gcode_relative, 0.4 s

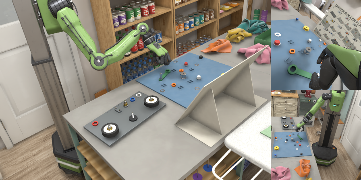R 509 -408 85, 0 1 -100, 50 -87 0, 18, tips 17 24 106, 17 70 108, 6 44 74, -10 40 66. Base. Camera 15 -1589 760, 22 81 -54, 94 -33 -12

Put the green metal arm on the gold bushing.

G91 G1 X14.0 Y4.8 Z-60.1 A0.3 B-0.2 C7.6 S18.0
